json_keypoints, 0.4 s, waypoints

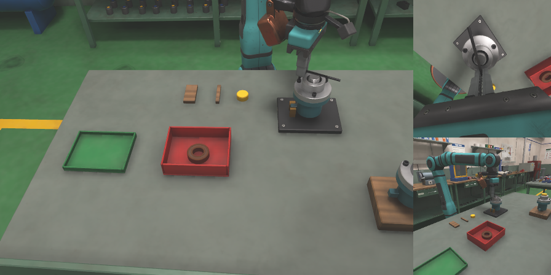R 461 122 135, -1 -1 -100, 93 -38 0, 4. Camera 1178 55 662, -67 -16 -73, -16 98 -7
{"arm": {"points": [461.7, 122.4, 255.3, 449.6, 126.1, 135.3, 472.1, 117.0, 135.2]}}

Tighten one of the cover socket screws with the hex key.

{"arm": {"points": [462.8, 121.3, 254.3, 453.9, 127.2, 134.3, 469.5, 114.1, 134.3]}}
